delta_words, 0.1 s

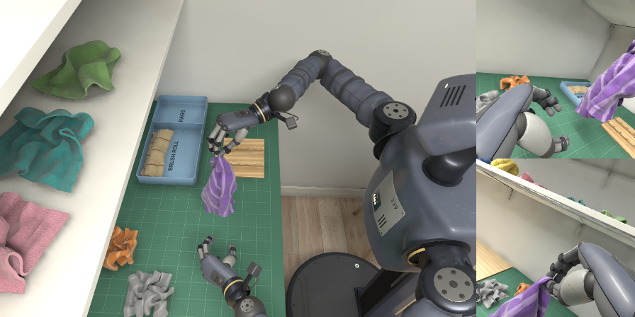R -50 687 576, -47 79 -39, -79 -57 -22, 0, tips 16 40 123, 23 55 124, 6 56 125, -10 43 56, -22 42 51. L -47 888 409, 11 49 87, 96 17 -21, 40, tips 15 -19 124, 24 -74 125, 6 -74 125, -10 -41 66, -22 -39 60. Base. Camera 1840, 0 78 63, 100 0 0

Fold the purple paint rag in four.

R right 0 ccw 6 close 1t500506498i499497499m500497499r500500500l500500500 L right 2 down 3 away 4 tipaway 1 tipright 1 close 1t500500500i500500500m500501500r500500500l501500499 B500500500
